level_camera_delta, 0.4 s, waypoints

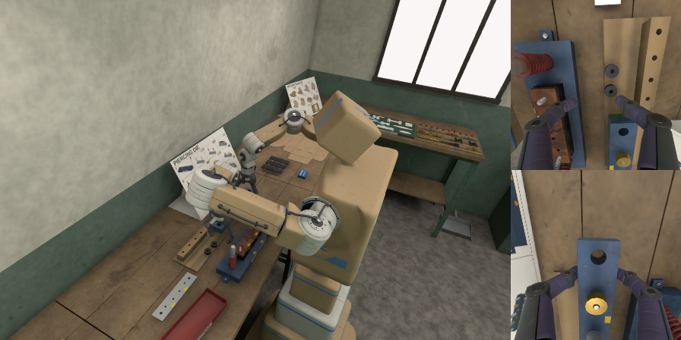R 17 882 1110, 1 100 1, 89 0 -45, 42, tips 0 -28 145, 0 31 146. L -76 855 812, -1 100 1, -90 -1 44, 58, tips 0 38 146, 0 -37 146. Base. Camera 938, 4 55 84, 100 -7 0

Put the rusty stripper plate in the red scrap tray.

R500500500500500500485t500541479i500443463 L587485527499500499501t500500500i500499500 B500500500
